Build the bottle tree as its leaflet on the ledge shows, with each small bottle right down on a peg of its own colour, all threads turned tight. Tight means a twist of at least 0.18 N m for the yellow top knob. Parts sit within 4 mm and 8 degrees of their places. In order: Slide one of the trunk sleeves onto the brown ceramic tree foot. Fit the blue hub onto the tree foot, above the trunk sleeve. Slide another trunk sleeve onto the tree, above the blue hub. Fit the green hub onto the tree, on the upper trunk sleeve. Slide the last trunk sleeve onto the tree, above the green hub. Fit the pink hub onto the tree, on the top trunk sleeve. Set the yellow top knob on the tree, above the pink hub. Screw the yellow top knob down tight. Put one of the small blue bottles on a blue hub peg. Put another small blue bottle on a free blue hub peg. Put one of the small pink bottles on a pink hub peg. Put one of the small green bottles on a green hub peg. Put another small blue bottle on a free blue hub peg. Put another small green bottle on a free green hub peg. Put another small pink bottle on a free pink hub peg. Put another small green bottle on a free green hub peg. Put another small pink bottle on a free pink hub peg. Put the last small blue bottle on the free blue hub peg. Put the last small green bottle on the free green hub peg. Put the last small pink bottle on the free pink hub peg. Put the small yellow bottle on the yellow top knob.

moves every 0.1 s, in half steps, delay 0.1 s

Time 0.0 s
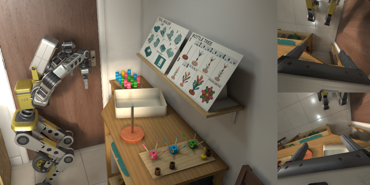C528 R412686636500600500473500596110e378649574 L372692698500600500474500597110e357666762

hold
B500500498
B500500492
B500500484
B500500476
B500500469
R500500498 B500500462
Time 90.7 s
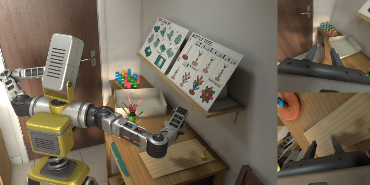C528 R549724531483596522598518500050e520667458 L398663627533546583593500463046e310654589

R593548452486524495500
R600540463484526495500
R605532476484528495500
R607520498483530492500
R607508518483532490500
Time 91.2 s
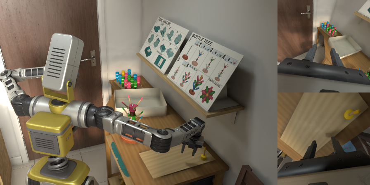C528 R572735521490599513596513477050e526666467 L398663627533546583593500463046e310654589

R593496541485530489500
R575488553487526489500
R552488547491518493500
R531490533494512495500
R512494517
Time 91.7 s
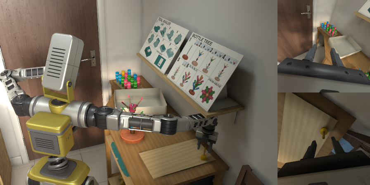C528 R595734531499600501588501452050e535665496 L398663627532546583593500463046e310654589

R503498508
hold
hold
hold
hold
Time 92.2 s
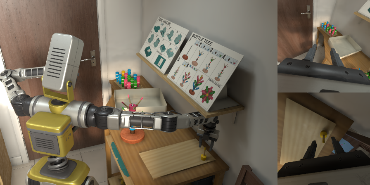C528 R596734532500600500587500451050e535665497 L398663627533546583593500463046e310654589

R500510500
R500522500
R500540500
R500552500
R500556500
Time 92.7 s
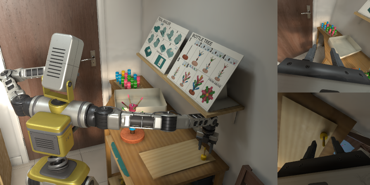C528 R596740532500600500587500451050e535666498 L398663627533546583593500463046e310654589

R500554502
R500542500
R502528500
R500514500
R500504500
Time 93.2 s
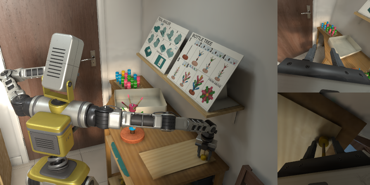C528 R596751532500600500587500451050e535671504 L398663627533546583593500463046e310654589

hold
R500498500500500500473
hold
R500500500
hold
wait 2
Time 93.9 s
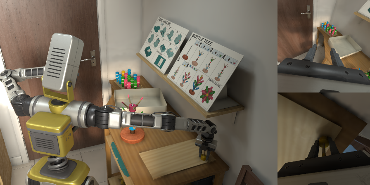C528 R596751532500600500587500451031e535671504 L398663627533546583593500463046e310654589

R500498500
R500486500
R500474500
R500464500
R496462500500496502500
R484470495502488504500
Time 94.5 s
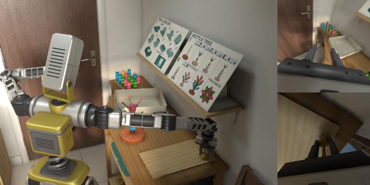C528 R596747532500600500587500451031e535668502 L398663627532546583593500463046e310654589

R467480491505480507500
R441484482505472507500
R417484480507466507500e479494398
R401480483508464505500e468504395
R393478488506464505500e467508406
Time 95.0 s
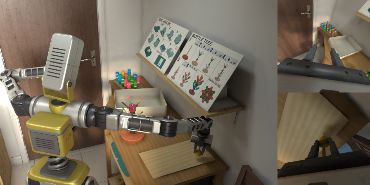C528 R584740529495600504595505470031e533665484 L398663627533546583593500463046e310654589

R394474500506462505500
R397468510506462503500
R403460523504462500500
R410452534504462500500
R420448545504462500500
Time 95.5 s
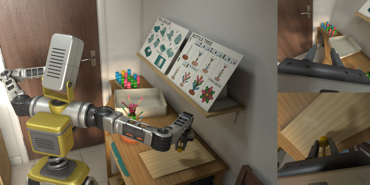C528 R557732530493600507600507505031e525665465 L398663627532546583593500463046e310654589

R429444552502462500500e509504515
R436438560502462498500e519506534
R442436567502462498500
R445434569502462498500
R449434572500462496500
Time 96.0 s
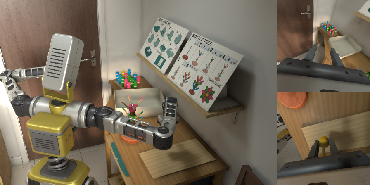C528 R536714546492599507590504543031e529665474 L398663627532546583593500463046e310654589

R453434574500462496500
R455436576500464496500
R453438574500464496500
R451440570500462496500
R448444567500462496500
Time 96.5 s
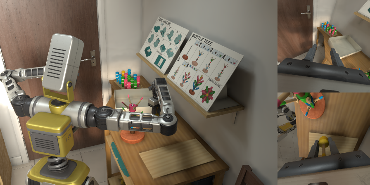C528 R523697566495600504570501572031e535661497 L398663627532546583593500463046e310654589

R444448563498462496500
R438454557499462494500e492470584
R433462550499464494500
R432470538498466496500
R433480530498468498500
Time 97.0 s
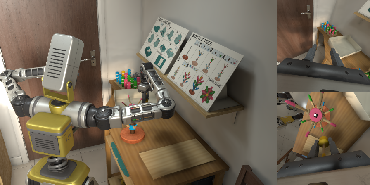C528 R507684582499600501540499592031e533654520 L398663627532546583593500463046e310654589

R448488519498476498500
R465494509498486498500
R484496503500494500500
R496498502500498500500
hold
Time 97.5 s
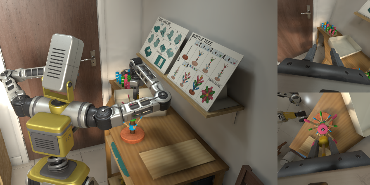C528 R497682585500600500525500597031e530652527 L398663627533546583593500463046e310654589

hold
hold
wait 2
R490510503
R480518504
R475530506
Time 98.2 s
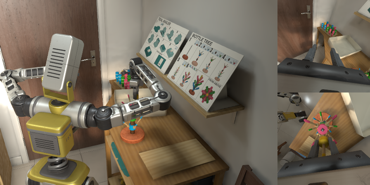C528 R495683586500600500525500597031e530653528 L398663627533546583593500463046e310654589

R475538506
R484538504
R494532501
R500528500
R500524500500506500500
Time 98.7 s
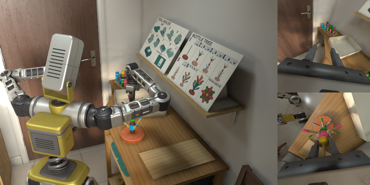C528 R491692587500600500525500597031e530656529 L398663627533546583593500463046e310654589

R500512500500542500500e500496498
R500506500500582500500e500490496
R500506500500600500500
R500506498500604500500
R500506498500606500500
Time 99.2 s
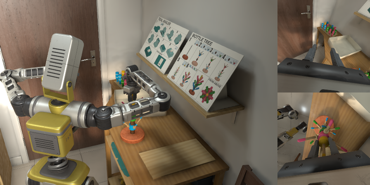C528 R491694587500600500575500566031e530655528 L398663627533546583593500463046e310654589

R500506498500606500500
R500506498500604500500
R500506498500604500500
R498506498500606500500e500492496
R498506498498606500500
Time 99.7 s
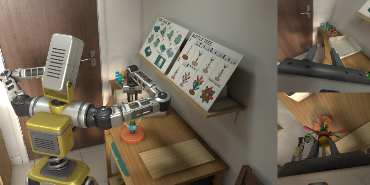C528 R491694587500600501599500485031e530655528 L398663627533546583593500463046e310654589

R498506498498604500500
R498506498500604500500
R498506498500604500500
R498506498500604502500
R498506500500606502500e500492496
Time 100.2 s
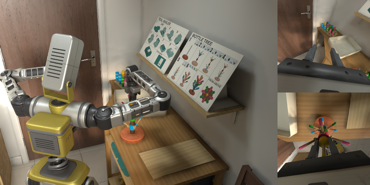C528 R492694587501600500535500406031e530653527 L398663627533546583593500463046e310654589

R496506500500606502500
R496506500500604500500
R498506500500598500500
R498506500500562502500
hold
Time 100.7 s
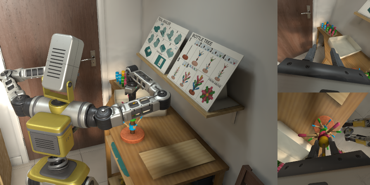C528 R492694587501600500447501415031e530652527 L398663627533545583593500463046e310654589

R498504500500504502500
hold
R498504500500500500510
R498504500500500500508
R498502502500494500500
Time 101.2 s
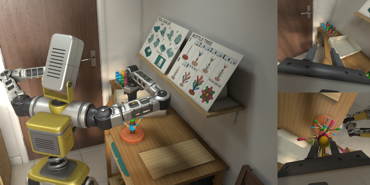C528 R491694586501600500444500417041e530652527 L398663627533546583593500463046e310654589

R500500500498456500500
R500498500498416500500
R500498500500396502500e500502500
R500500500500392502500
R500500500500392500500
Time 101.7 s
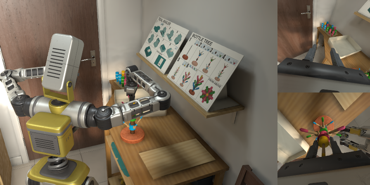C528 R491694587500600500502500400039e530653527 L398663627533546583593500463046e310654589

R500500500500392500500
R500500500500392500500e500500500
R500500500500392500500
R500500500500392500500
R500500500500392500500
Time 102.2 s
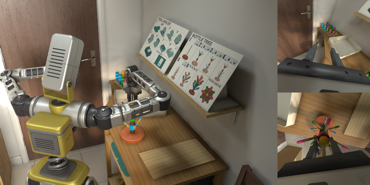C528 R491694587500600500586500449039e530654528 L398662627533546583593500463046e310654589

R500500500500392500500
R500500500500392500500e500500500
R500500500500394500500
R500500500500394500500
R500500500500392500500
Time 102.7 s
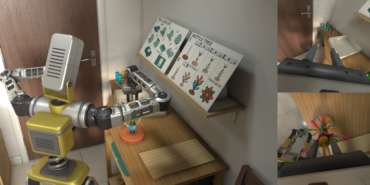C528 R491694587500600500590499545039e530655528 L398663627533546583593500463046e310654589

R500500500498392500500
R500500500498392500500e500500500
R500500500500392500500
R500500500500392500500
R500500500500392500500
